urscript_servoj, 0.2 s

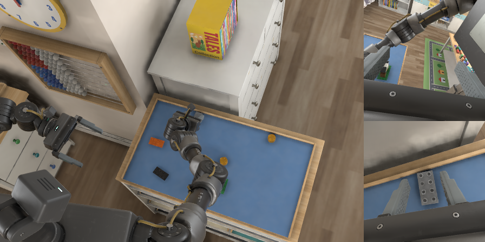R joints 42 10 -73 53 2 -54 -97, 688 -164 64, 65 -20 -73, -29 -96 1, 52. L joints 51 40 -33 136 -59 23 -93, 347 57 527, -27 -92 -28, -96 24 11, 110. Torso joints 928. Camera -5 -452 1615, 38 20 -90, 16 -98 -15
servoj([0.7264, 0.1785, -1.2664, 0.9218, 0.0303, -0.9423, -1.6853]) # right
rq_move(135) # right
servoj([0.8956, 0.6996, -0.5826, 2.3670, -1.0276, 0.4032, -1.6186]) # left
rq_move(0) # left
set_torso([0.928])

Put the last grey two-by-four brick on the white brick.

servoj([0.7204, 0.1425, -1.2891, 0.8283, 0.0631, -0.8812, -1.6734]) # right
